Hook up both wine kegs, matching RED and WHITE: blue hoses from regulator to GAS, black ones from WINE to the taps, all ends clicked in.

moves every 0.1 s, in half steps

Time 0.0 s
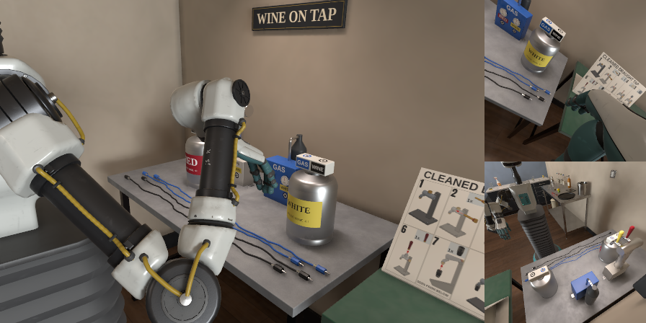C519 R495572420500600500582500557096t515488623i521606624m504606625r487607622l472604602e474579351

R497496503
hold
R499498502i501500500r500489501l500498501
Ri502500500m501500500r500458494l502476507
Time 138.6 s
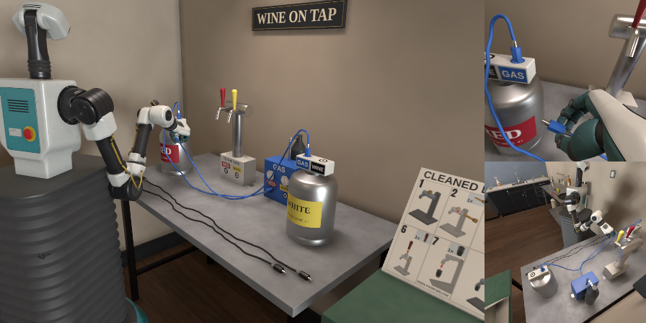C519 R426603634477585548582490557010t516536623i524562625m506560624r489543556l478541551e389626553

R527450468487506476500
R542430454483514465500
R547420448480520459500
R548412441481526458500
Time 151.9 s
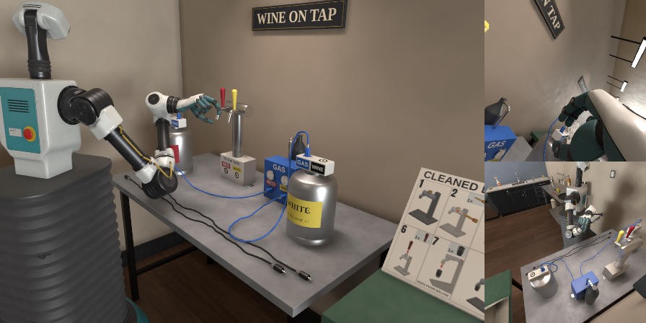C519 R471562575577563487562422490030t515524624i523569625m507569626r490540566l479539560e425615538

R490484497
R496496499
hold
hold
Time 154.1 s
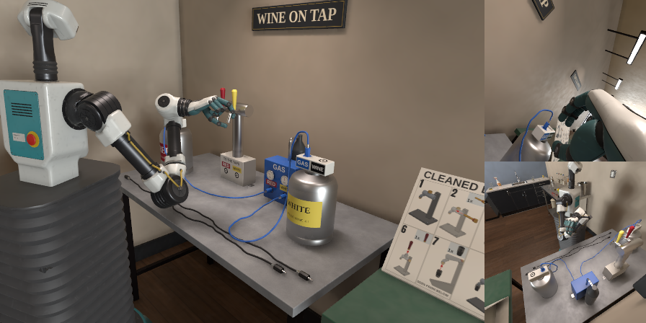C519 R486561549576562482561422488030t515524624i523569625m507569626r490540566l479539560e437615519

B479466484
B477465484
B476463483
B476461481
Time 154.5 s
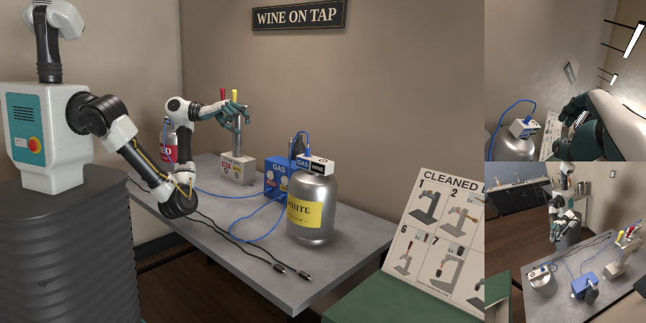C519 R498561527575562478560422485030t515524624i523569625m507569626r490540566l479539560e447615500

B475459481
B474459481
B474458481
B474458480
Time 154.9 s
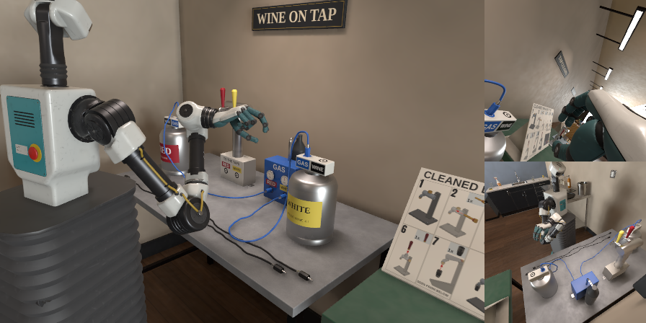C519 R511561500574562474559422481030t515524624i523569625m507569626r490540566l479539560e458615477

B473458480
B474458481
B475459481
B475459481
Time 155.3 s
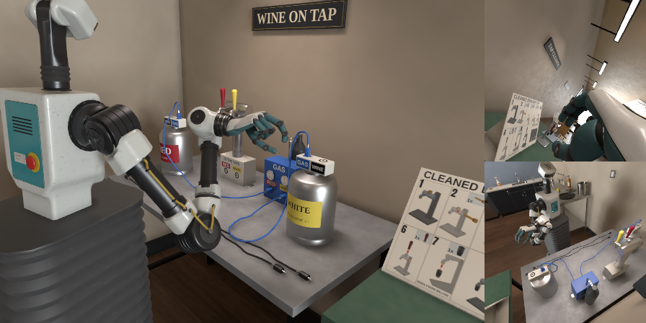C519 R522561473572562469558422478030t515524624i523569625m507569626r490540566l479539560e467615453

B475461482
B476463483
B477465483
B479466484
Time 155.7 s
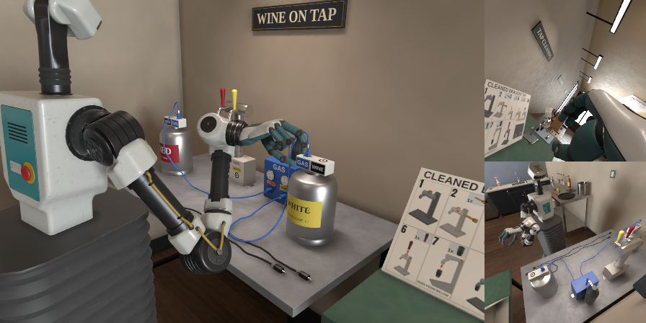C519 R530561448570562466557422475030t515524624i523569625m507569626r490540566l479539560e474615431

B481468486
B483471487
B484474488
B486477489
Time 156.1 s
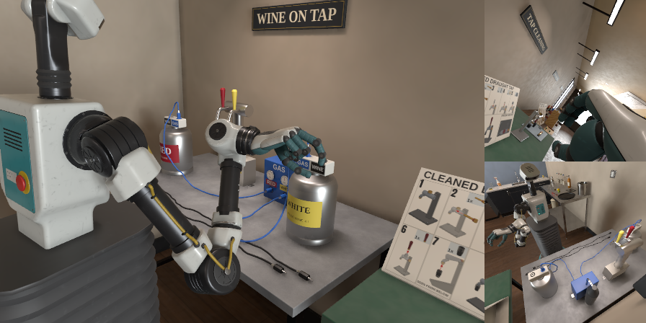C519 R536561430569562463556422472030t515524624i523569625m507569626r490540566l479539560e479615414

B487480490
B489483492
B492486494
B494490496
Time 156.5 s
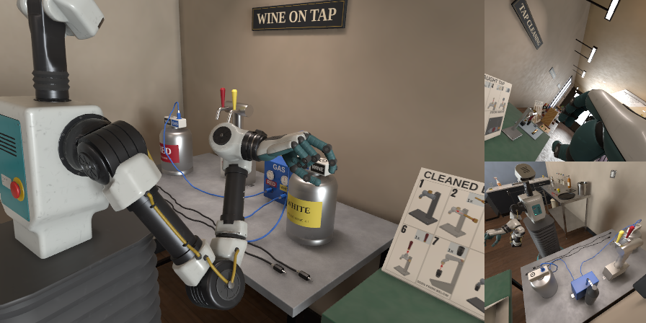C519 R538561419568562462555422471030t515524624i523569625m507569626r490540566l479539560e482615403

B496494497
hold
hold
hold
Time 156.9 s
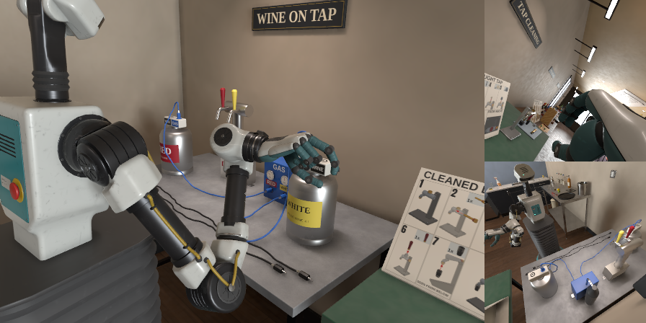C519 R538561417568562461555422471030t515524624i523569625m507569626r490540566l479539560e482616401

hold
hold
hold
hold
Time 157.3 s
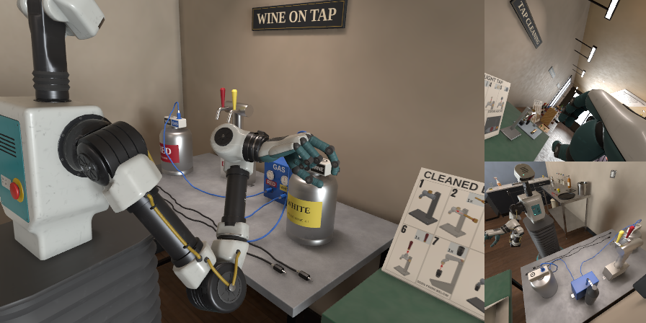C519 R538561417568562461555422471030t515524624i523569625m507569626r490540566l479539560e483615400

hold
R501522517498488506500
R507550532494476513500
R512576544494468519500
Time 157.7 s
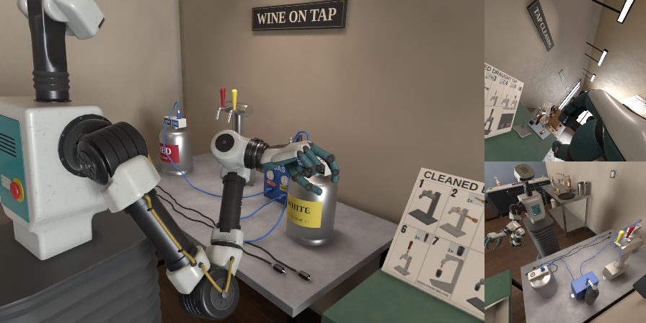C519 R540569422568566467563425480030t515524624i523569625m507569626r490540566l479539560e479617398

R514586551495462522500
R513594556492458525500
R510596556492458528500
R510598556494458529500
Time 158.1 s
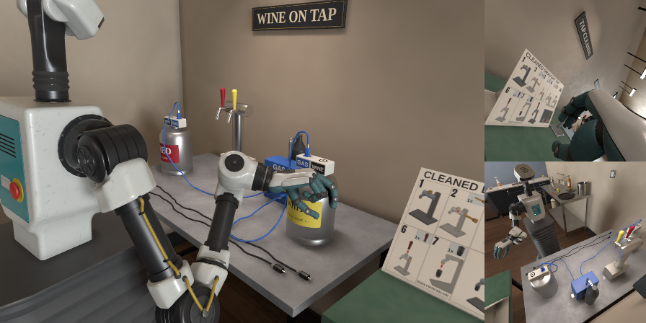C519 R543590434562577482578438504030t515524624i523569625m507569626r490540566l479539560e469621389

R509596557494458529500
R506594555493458530500
R501590551493458533500
R500588547491460535500
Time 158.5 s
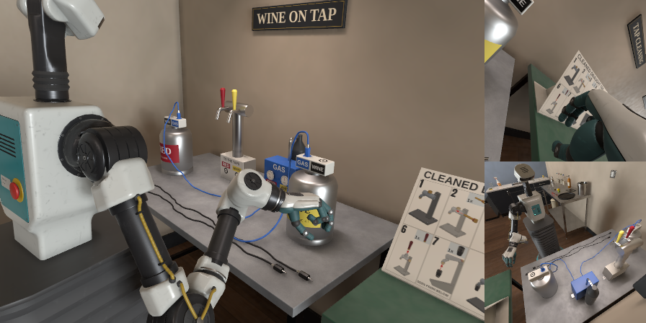C519 R544611445546589494585458532030t515524624i523569625m507569626r490540566l479539560e468619380

R498582543493462533500
R495576537494464535500
R490570531494466535500
R489556522494470529500
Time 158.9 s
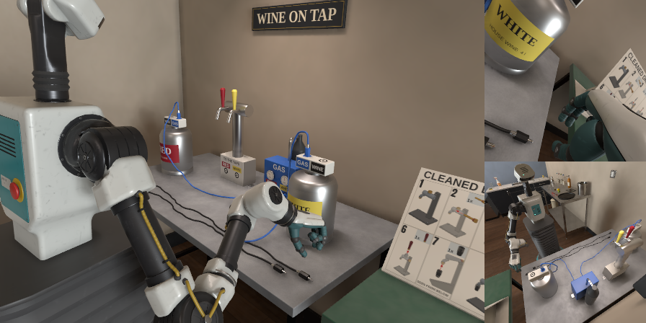C519 R542628452524597498581481555030t515524624i523569625m507569626r490540566l479539560e472615376

R490544518495476525500
R491534513499482520500
R491526511500484516500
R493512505
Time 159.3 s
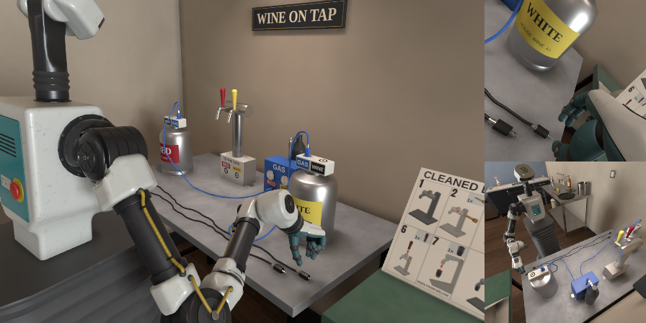C519 R540635455511599498575493566030t515524624i523569625m507569626r490540566l479539560e475613374

hold
R499498502499500502500
hold
R499498502500500500500
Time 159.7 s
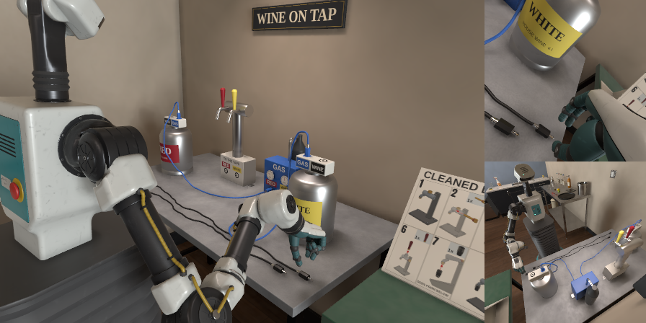C519 R540635455510599498575494566030t515524624i523569625m507569626r490540566l479539560e476613375

R497496500
hold
R497500503
R496520515
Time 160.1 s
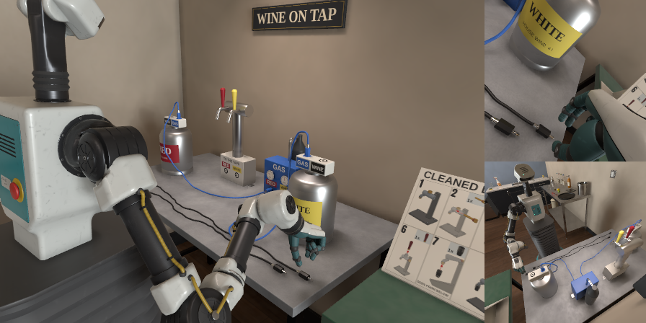C519 R540636455511599498575493566030t515524624i523569625m507569626r490540566l479539560e475613375

R492542525
R494554526
R496554520
R499542510
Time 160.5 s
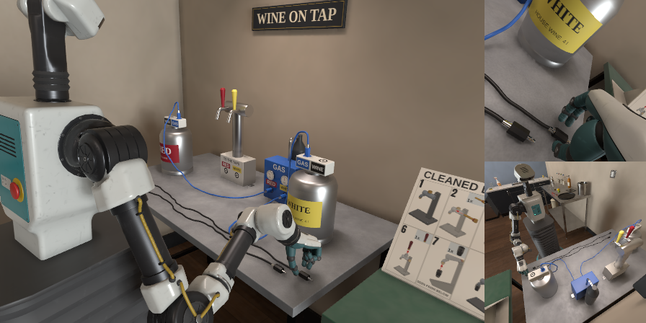C519 R539647460510599498575494566030t515524624i523569625m507569626r490540566l479539560e467621385

R500530503
R500516500
hold
R497500500500498500500
